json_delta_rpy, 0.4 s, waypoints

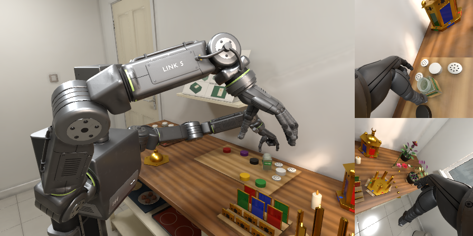R 568 -107 1299, 0 0 -100, 100 0 0, 81, tips 13 -10 103, 18 89 104, 3 90 105, -11 90 102, -24 88 86. L 626 550 979, 0 0 -100, -96 -28 0, 49, tips 13 3 103, 13 -82 104, 5 -36 65, -8 -34 55, -18 -32 50. Base. Camera 539 -609 1491, -31 91 -29, 95 30 -5

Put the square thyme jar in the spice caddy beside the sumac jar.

{"right": {"position": {"x": 0.1, "y": 0.0, "z": -0.2}, "rotation": {"roll": 0.0, "pitch": -0.1, "yaw": 0.0}}, "left": {"position": {"x": -0.1, "y": 0.1, "z": 0.0}, "rotation": {"roll": 0.1, "pitch": -0.1, "yaw": -0.1}, "grip": 1.00, "thumb": {"thumb_x": 0.0, "thumb_y": 8.2, "thumb_z": 0.4}, "index": {"index_x": 6.7, "index_y": -7.8, "index_z": 0.4}, "middle": {"middle_x": 0.1, "middle_y": -46.3, "middle_z": 40.5}, "ring": {"ring_x": 0.0, "ring_y": 0.4, "ring_z": -0.5}, "little": {"little_x": 0.4, "little_y": 0.1, "little_z": -0.8}}, "base": {"forward": -0.3, "left": 0.1, "turn_left": 0.0}}
